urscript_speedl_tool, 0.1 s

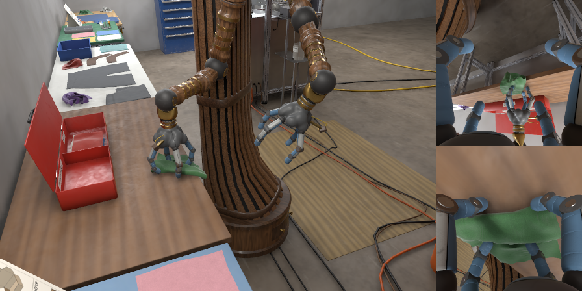R -206 729 1083, -1 100 -4, -42 3 91, 103, tips 0 -62 179, 61 0 178, 0 61 178, -61 0 179. L 192 615 1058, -51 86 10, 45 36 -81, 160, tips 0 89 179, 90 0 179, 0 -90 179, -90 0 179. Base. Camera 1599, -2 51 86, 100 3 0

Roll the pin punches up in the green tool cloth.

speedl(in_tool([0.005, -0.008, 0.001, -0.01, 0.02, 0.35]), a=5) # right
rq_move(121) # right
set_thumb([0.000, 0.000, 0.000]) # right
set_index([0.000, 0.000, 0.000]) # right
set_middle([0.000, 0.000, 0.000]) # right
set_ring([-0.010, 0.001, 0.000]) # right
speedl(in_tool([0.000, 0.000, 0.000, 0.00, 0.00, 0.00]), a=5) # left
rq_move(47) # left
set_thumb([0.000, 0.000, 0.000]) # left
set_index([0.000, 0.000, 0.000]) # left
set_middle([0.000, 0.000, 0.000]) # left
set_ring([0.000, 0.000, 0.000]) # left
set_base([0.000, 0.000, 0.00])
